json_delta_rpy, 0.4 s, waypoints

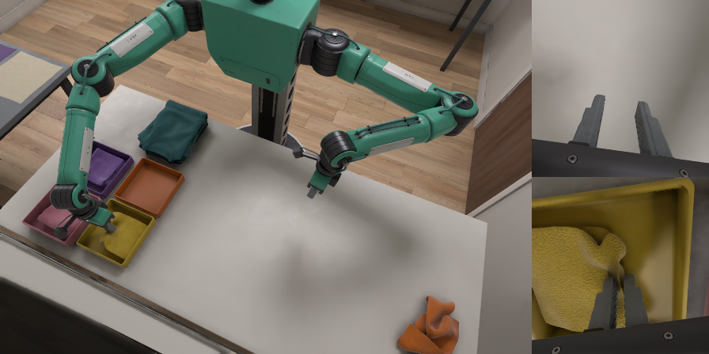R 778 -214 30, -1 17 -98, 6 -98 -17, 9. L 445 363 193, 9 -10 -99, -99 8 -9, 34. Base. Camera 935 379 1049, -47 -17 -86, -40 91 4

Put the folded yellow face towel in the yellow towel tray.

{"right": {"position": {"x": -2.4, "y": -7.8, "z": 126.9}, "rotation": {"roll": -9.8, "pitch": -0.6, "yaw": -2.9}, "grip": 0.06}, "left": {"position": {"x": 0.2, "y": 0.0, "z": 0.0}}}
